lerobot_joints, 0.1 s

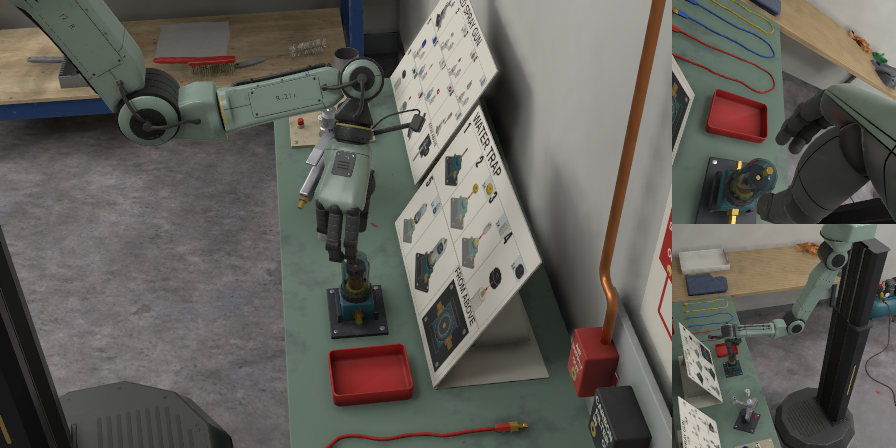R joints 7 18 81 -36 -112 105, 535 -178 173, 0 0 -100, -53 -85 0, 62, tips 20 16 149, 30 96 150, 8 97 150, -13 48 80. Torso joints 825. Camera 261 -1350 1226, 16 75 -65, 97 -23 -3
{"j1.pos": 7.2, "j2.pos": 18.4, "j3.pos": 80.7, "j4.pos": -36.1, "j5.pos": -112.0, "j6.pos": 104.7, "grip.pos": 53, "thumb_x.pos": 19.9, "thumb_y.pos": 15.8, "thumb_z.pos": 148.8, "index_x.pos": 30.5, "index_y.pos": 96.3, "index_z.pos": 150.1, "middle_x.pos": 8.1, "middle_y.pos": 96.5, "middle_z.pos": 150.0, "ring_x.pos": -13.5, "ring_y.pos": 48.1, "ring_z.pos": 79.9, "t1.pos": 824.8}

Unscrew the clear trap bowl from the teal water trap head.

{"j1.pos": 7.9, "j2.pos": 20.5, "j3.pos": 73.9, "j4.pos": -34.1, "j5.pos": -110.9, "j6.pos": 111.9, "grip.pos": 46, "thumb_x.pos": 19.9, "thumb_y.pos": 17.8, "thumb_z.pos": 148.8, "index_x.pos": 30.5, "index_y.pos": 94.3, "index_z.pos": 150.1, "middle_x.pos": 8.1, "middle_y.pos": 94.5, "middle_z.pos": 150.0, "ring_x.pos": -13.5, "ring_y.pos": 49.1, "ring_z.pos": 79.9, "t1.pos": 824.8}
